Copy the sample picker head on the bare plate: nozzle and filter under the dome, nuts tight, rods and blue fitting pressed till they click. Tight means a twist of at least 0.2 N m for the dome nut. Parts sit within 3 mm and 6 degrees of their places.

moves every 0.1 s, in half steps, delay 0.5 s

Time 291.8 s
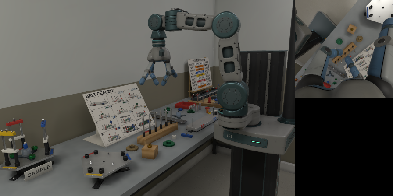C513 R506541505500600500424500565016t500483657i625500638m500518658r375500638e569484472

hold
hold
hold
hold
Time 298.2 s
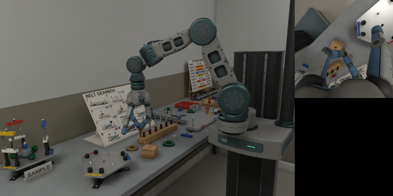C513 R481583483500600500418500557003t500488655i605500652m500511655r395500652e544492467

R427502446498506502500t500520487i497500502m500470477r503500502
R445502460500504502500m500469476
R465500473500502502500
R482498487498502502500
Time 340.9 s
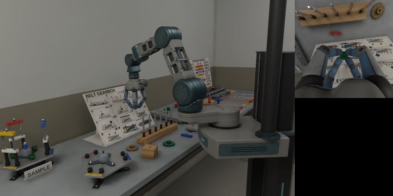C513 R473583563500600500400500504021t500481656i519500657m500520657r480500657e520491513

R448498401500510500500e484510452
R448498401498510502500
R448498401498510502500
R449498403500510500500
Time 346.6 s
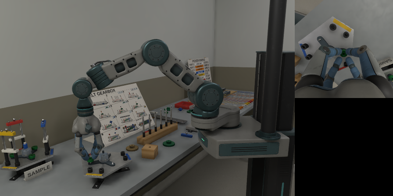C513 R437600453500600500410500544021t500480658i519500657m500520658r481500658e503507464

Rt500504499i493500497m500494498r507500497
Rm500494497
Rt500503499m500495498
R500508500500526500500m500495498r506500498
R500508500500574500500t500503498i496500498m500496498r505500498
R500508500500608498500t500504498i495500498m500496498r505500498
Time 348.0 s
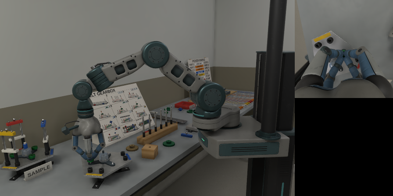C513 R437602454500600500499500600008t500486655i513500655m500513655r487500655e503509463

R498508500500548500500t500508496i485500492m500486492r516500491
R498508500500514500500i484500491m500484491r517500490
Rt500509495i483500490m500483490r518500489
Rt500510494i482500489m500482489r519500488
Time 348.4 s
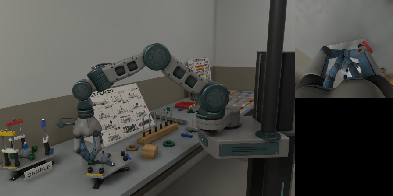C513 R437602454500600500577500564008t500486655i513500655m500513655r487500655e504510462

R498504500t500509495i484500491m500484491r517500490
R498496500t500503499i492500496m500492496r508500496
R498490500500476500500t500497502i502500501m500502501r498500501
R498488500500432502500t500495503i505500503m500506503r495500503
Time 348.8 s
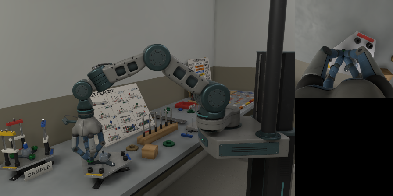C513 R437602454500600500589500546007t500486655i513500655m500513655r487500655e504511462

R500490500500400502500i506500503m500507503r494500503
R500498500500390500500m500505502r495500502
R500500500500388500500i502500500r498500500
R500500500500388500500e498500500
R500500500500388500500
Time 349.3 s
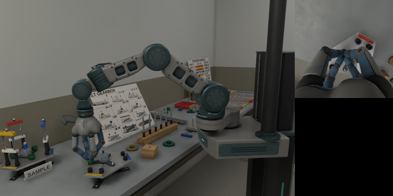C513 R437600453500600500576500565011t500484656i514500656m500514656r486500656e504510462

R500500500500390500500
R500500502500390500500
R500500502500388500500
R500500498500388500500
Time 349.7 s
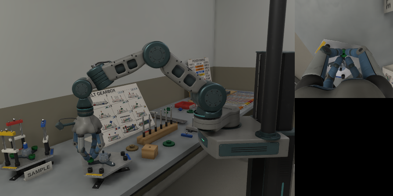C513 R437600454500600500505500600018t500482658i519500657m500519658r482500658e504508463

R500500500500388500500
R500500502500388500500
R500500500500388500500
R500500500500390500500e498500502
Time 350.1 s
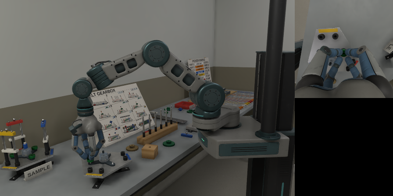C513 R437600454500600500431500572018t500482658i519500657m500519658r482500657e503507464

R500500500500390500500
R502500500500388500500
R500500500502388500500
R498500500500388500500
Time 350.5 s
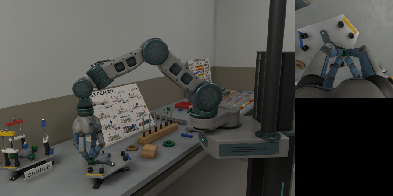C513 R437600453500600500400500498018t500482658i519500657m500519658r482500657e502505466

R500500500500388500500
R500500502500390500500
R500500500500390500500
R500500500500388500500
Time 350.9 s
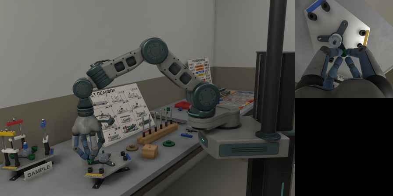C513 R437600454500600500433500426018t500481658i519500657m500519658r482500657e502505467

R500500500500388500500
R500504500500414500500e498500500
R500514500500456500500
R502518500
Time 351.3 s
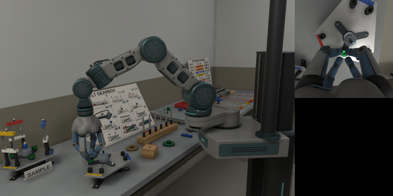C513 R437600453500600500509500400018t500481658i519500657m500519658r482500657e500504469

hold
Ri500500501
R500508500500502500500m500499500
hold
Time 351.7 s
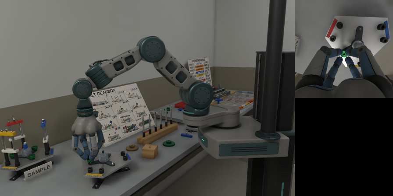C513 R437601453500600500564500423018t500481658i519500657m500519658r482500657e499504470

hold
Rt500506497i492500496m500492496r508500496
hold
R500506502500526500500t500505498i493500497r507500497
R500506500500570500500r504500499
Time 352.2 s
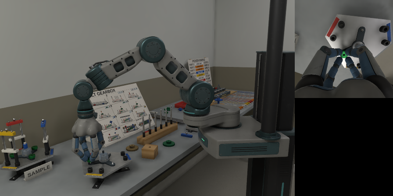C513 R437602453500600500564500423019t500481658i518500657m500519658r481500657e499504470

R500508500500600498500t500502499i496500498m500495498r503500499
R500508500500612498500t500503499i495500498m500495498r504500498
R500510500500614500500i493500497m500493497r506500497
R500510500500614500500t500503499m500492497r507500497
R500510500500614498500t500504498i491500496m500491496r508500496
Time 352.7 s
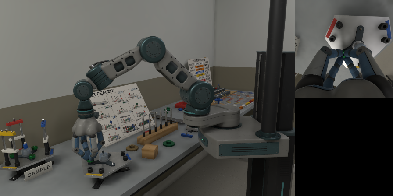C513 R437602454499600500546500411009t500486655i514500655m500514655r487500655e500504469

R500510498500614498500i490500495m500490495r509500495
R500510498500614500500t500505497i489500494m500489494r510500494
R500510498500614500500t500506497i488500493m500488493r511500494e504512487
R500510500500614500500t500507496i487500492m500487492r513500493e504512487
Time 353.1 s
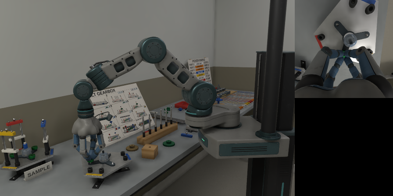C513 R437602454499600500467500405008t500487655i514500655m500514655r487500655e500504468

R498510500500614500500t500508496i486500492m500486492r514500492e502512490
R498510500500616500500i484500491m500485491r515500491
R498510500500616500500t500509495m500483491r516500491
R498510500500614500500t500510495i482500490m500482490r517500490
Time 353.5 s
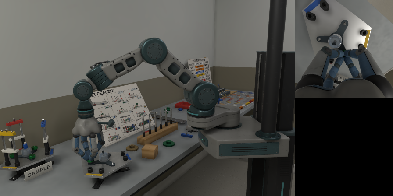C513 R437602454500600500409500459008t500487655i514500655m500513655r487500655e501506466

R498510500498614500500t500511494i481500489m500481489r518500489
R498510500498614500500i480500488m500480488r519500489
R498510500500614500500t500512493i479500487m500479487r520500487
R498510500500614500500t500513492i478500486m500478486r521500486
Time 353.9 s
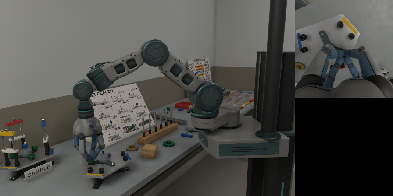C513 R437602454500600500408500540008t500487655i514500655m500513655r487500655e502507464

R498510500500614500500
R498510500500614500500t500514492i476500485m500476485r523500485e503512493
R498510500500614500500t500515491i475500483m500475483r524500484e503514493
R498510500500616500500i474500483m500474483r525500483e503512495
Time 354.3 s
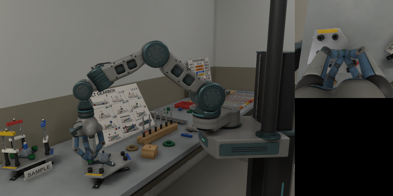C513 R437602453500600500466500594007t500487655i513500655m500513655r487500655e503508463

R498510502500616500500t500516490i473500482m500473482r526500482e501510496
R498510502500590500500t500517489i472500480m500472480r527500481e502508498
R500510502500546500500
Rt500518489i470500479m500471479r529500480
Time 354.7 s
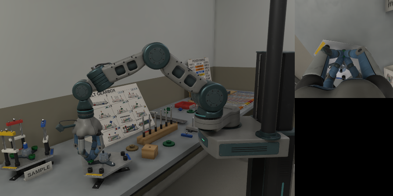C513 R437602453500600500546500589007t500487655i513500655m500513655r487500655e504510462

Rt500519488i470500478m500470478r530500478
Rt500520487i469500477m500469477r531500477
R500506502t500518489i471500480m500471480r528500480
R500496502t500509495i483500490m500484490r516500491
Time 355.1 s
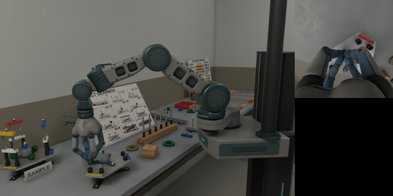C513 R437602453500600500588500547007t500487655i513500655m500513655r487500655e504511462

R500492502500476500500t500498501i499500500m500499500r501500500
R500490502500432500500t500494502i505500502m500505502r494500502
R500490500498398500500t500494503i506500503m500506503r493500503
R500496500500386500500i506500502r494500502
R498500500500384500500t500499501i502500501m500502501r498500501
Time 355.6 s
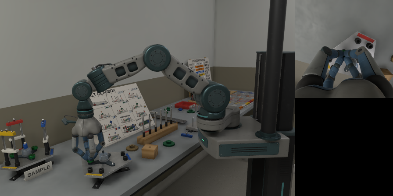C513 R437602453500600500588500547007t500487655i513500655m500513655r487500655e504511462

R500500498500384500500e498498500
R500500500500386500500
R502500500500386500500
R500500500500384500500
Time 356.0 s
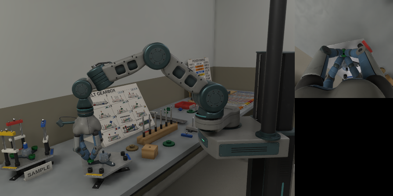C513 R437600454500600500543500590018t500481658i518500657m500518658r482500657e504509463

R500500500500384500500
R500500502500386500500
R500500502500386500500
R500500502500386498500e497498505
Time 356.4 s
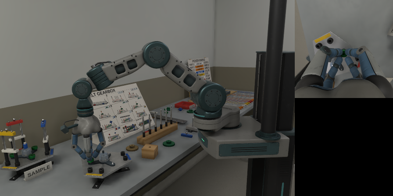C513 R437601453500600500461500592018t500481658i518500658m500518658r481500657e503508463

R500500500500384498500
R500500498500384500500
R498500500500386500500
R500500502500386500500
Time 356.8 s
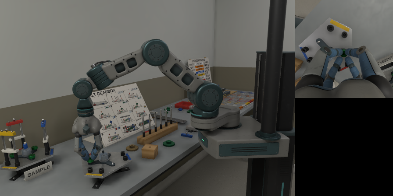C513 R437600454499600500405499532018t500481658i518500658m500518658r481500657e503506465

R500500500500384500500
R500500500500384500500
R500500500500386500500e499498504
R500500500500386500500
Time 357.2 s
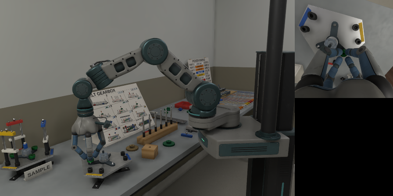C513 R437600453500600500413500450018t500481658i518500658m500518658r481500657e502505466

R502500498500384500500
R500500502500384500500
R500500502500386500500
R500498500500386500500
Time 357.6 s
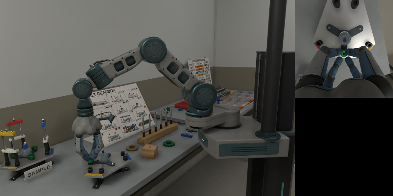C513 R437601454500600500480500402018t500481658i518500658m500518658r481500657e501504468

R500498500500386500500
R500506500500410500500
R500516500500454500500
R500518500
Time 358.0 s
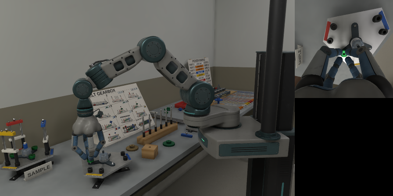C513 R437601454500600500560500420018t500481658i518500658m500518658r481500657e500503470

hold
hold
R500508500t500505498i492500497m500493497r507500497
Rt500506497i492500496m500492496r508500496
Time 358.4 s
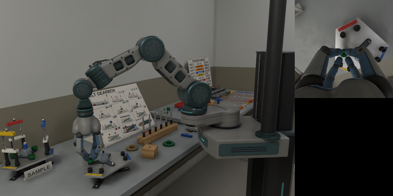C513 R437602453500600500595500470018t500481658i518500658m500518658r481500657e498504472

R500508500500510500500
R500508500500548500500t500504498m500493497r506500497e504502489
R500508500500590500500t500503499e506504485
R500510500500612500500i495500498m500495498r504500498
R500510500500618500500t500503499i494500498m500494498r505500498
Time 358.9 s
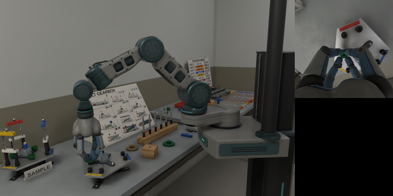C513 R437602453500600500596500471016t500482657i517500657m500517657r482500657e498504472

R500510498500618500500t500503499i493500497m500492497r507500497
R500510498500618498500t500504498i492500496m500491496r508500496
R500510498500618498500i491500495m500490495r509500496
R500510498500618500500t500505497i489500494m500489494r510500495
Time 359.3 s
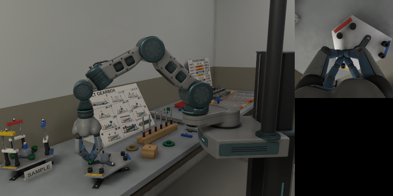C513 R437602454500600500575500434009t500486655i513500655m500514655r487500655e499504470

R500510500500618500500t500506497i488500494m500488494r511500494
R498510500500618500500i487500493m500487493r512500493
R498510500500618498500t500507496i486500492m500486492r513500492e502514488
R498510500500618498500t500508496i485500492m500485491r515500492
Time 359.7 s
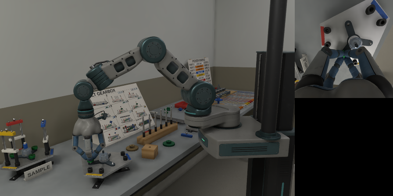C513 R437602454500600500500500400008t500487655i513500655m500514655r487500655e500505468

R498510500500618500500t500509495i484500490m500484490r516500491
R498510500500618500500i483500490m500482490
R498510500500618500500t500510494i482500489m500481489r518500489
R498510500500618500500t500511494i481500488m500480488r519500489
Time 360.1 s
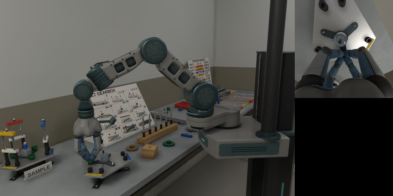C513 R437602454500600500425500434007t500487655i513500655m500514655r487500655e501506466

R498510500500618500500t500512493i480500487m500479487r520500488
R498510500500618500500i479500487m500478486r521500487
R498510500500618500500t500513492i478500486m500477485r522500486
R498510500500618500500t500514492i477500485m500476485r523500486
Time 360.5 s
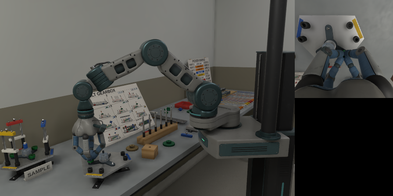C513 R437602453500600500401500513007t500487655i513500655m500514655r487500655e502507465

R498510502500618500500i476500484m500475484r524500485e505514493
R498510502500618500500t500515491i475500483m500474483r525500484e505514493
R500510502500618500500t500516490i474500482m500473481r526500482e503510495
R500510502500618500500i473500481m500472481r527500482e503508495
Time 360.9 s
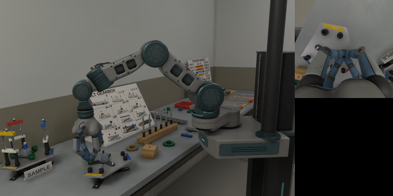C513 R437602453500600500444500583007t500487655i513500655m500514655r487500655e502508464

R500510500500618500500t500517489i472500480m500471480r528500481e503510495
R500510500500610500500t500518489i471500479m500471479r529500480
R500510500500570500500t500519488i470500478m500470478r530500479
R500510500500528500500i469500478m500469477r530500478
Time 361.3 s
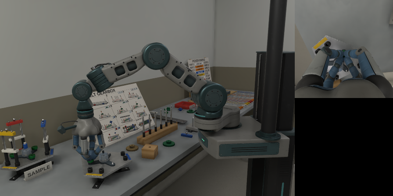C513 R437602453500600500525500597007t500487655i513500655m500513655r487500655e503510462

Rt500520487i468500476m500468476r531500477
Ri467500475m500467475r532500476
hold
R500502500t500515491i475500483m500474483r525500483
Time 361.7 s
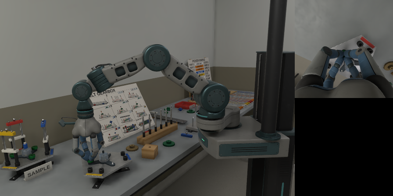C513 R437602453500600500586500551007t500487655i513500655m500513655r487500655e504511462

R500494500500494500500t500504498i491500495m500491495r509500495
R500490500500454500500t500495502i504500502m500503501r496500502
R500490500500408502500t500494503i506500503m500505503r494500503
R500492500500386502500t500493503i507500503m500506503r493500503
R500498500500382500500t500497502i504500502m500504502r496500502
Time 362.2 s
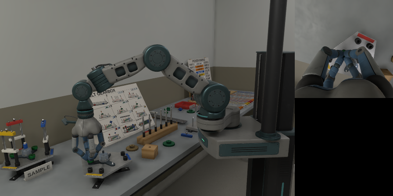C513 R437602453500600500588500547007t500487655i513500655m500513655r487500655e504511462

R500500502500382498500i501500500
R500502502500382500500t500501500e496498503
R500500500500382500500
R500500498500382500500
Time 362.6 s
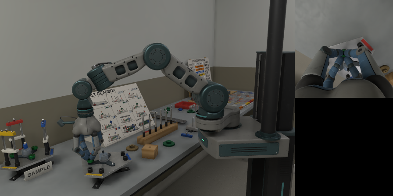C513 R437601453499600500551500586016t500482657i518500657m500517657r482500657e504509462

R500500502500382500500
R500500502500382500500
R500500500500380500500
R500500500500380500500e496498503
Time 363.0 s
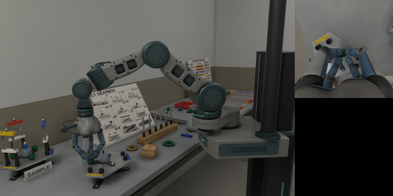C513 R437601453500600500467500594018t500481658i518500657m500519658r481500658e503508463

R498500502500382500500
R502500500500382500500
R500500500500382500500
R500500500502382500500
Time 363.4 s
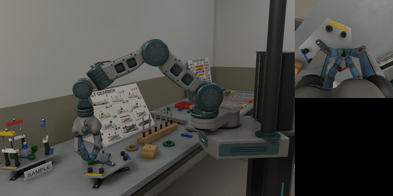C513 R437601453499600500406500535018t500482658i518500657m500519658r481500658e502506465

R500500500502382500500
R500500500500382500500
R500500502500382500500
R500500500500382500500
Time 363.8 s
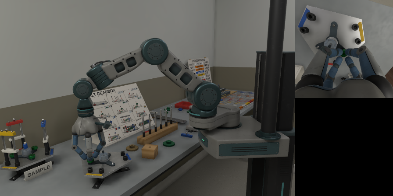C513 R437601454500600499413499451018t500482658i518500657m500519658r481500658e502505466

R502500498500382500500e497500505
R500500500500382500500
R500498500500382500500
R498498502500382500500
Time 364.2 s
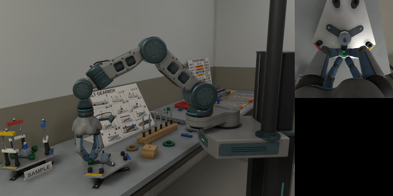C513 R437601454500600500481500402018t500482658i518500657m500519658r481500658e501504468

R500500502500382500500
R500502500500390500500
R500510500500430500500
R500518500500474500500
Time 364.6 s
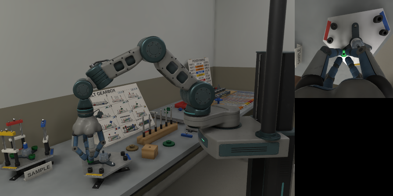C513 R437601453500600500563500422018t500482658i518500657m500519658r481500658e500503470

R502516500
hold
R500508500500500500500
Rt500500499r501500499
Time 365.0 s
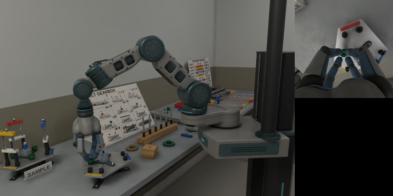C513 R437602454500600500599500484018t500482658i518500657m500519658r481500658e498503472

hold
Rt500506497i493500497m500493496r509500496
Rm500492497
R500508500500510500500i493500497
